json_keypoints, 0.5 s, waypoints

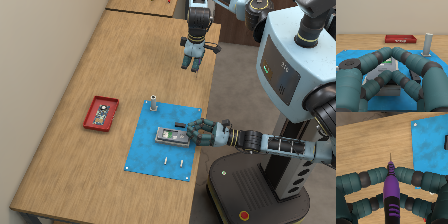R 314 -221 152, 4 2 -100, 62 78 4, 3, tips 18 -10 107, 19 9 108, -19 5 109, -19 -5 109. L 389 -24 51, 87 -48 6, -48 -88 0, 0, tips 19 6 131, 19 -7 131, -19 -6 130, -19 7 129. Base. Camera 707 680 1135, -19 -59 -79, -95 31 0
{"right": {"points": [308.7, -223.1, 271.5, 306.9, -230.1, 151.1, 321.2, -212.1, 152.1], "thumb": [18.3, -10.1, 107.3], "index": [18.6, 9.1, 107.6], "middle": [-18.6, 4.7, 109.0], "ring": [-18.6, -4.6, 109.3]}, "left": {"points": [284.2, 34.0, 43.5, 384.3, -32.6, 50.8, 393.9, -15.1, 50.8], "thumb": [18.7, 6.3, 130.5], "index": [18.6, -6.8, 130.6], "middle": [-18.6, -6.0, 130.1], "ring": [-18.6, 6.9, 129.4]}, "base": [0.0, 0.0, 0.000]}

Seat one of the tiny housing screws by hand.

{"right": {"points": [309.8, -223.3, 271.5, 308.0, -228.9, 151.2, 320.5, -213.3, 152.0], "thumb": [18.2, -0.8, 100.2], "index": [26.6, -5.9, 93.6], "middle": [-18.6, -12.7, 91.8], "ring": [-18.6, 12.6, 91.9]}, "left": {"points": [284.2, 33.6, 39.8, 384.2, -33.2, 45.5, 393.9, -15.7, 45.5], "thumb": [18.7, 3.3, 129.5], "index": [18.6, -3.5, 129.4], "middle": [-18.6, -4.9, 129.1], "ring": [-18.6, 6.9, 128.4]}}
